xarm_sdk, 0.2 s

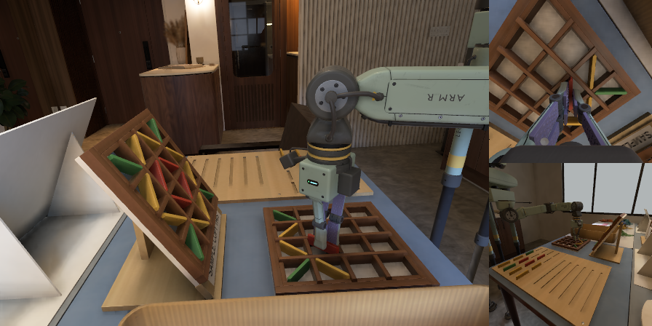R 752 100 39, 0 0 -100, 89 46 0, 6. Base. Camera 1001 452 354, -29 -88 -38, -94 33 -5
arm.set_servo_cartesian([751.5, 99.6, 39.2, -179.9, 0.1, 117.2])
arm.set_gripper_position(42)
base.move(0.0, 0.0, 0.0)

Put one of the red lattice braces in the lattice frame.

arm.set_servo_cartesian([751.5, 99.7, 37.7, -179.9, 0.2, 117.2])
arm.set_gripper_position(150)
base.move(0.2, -0.1, 0.0)
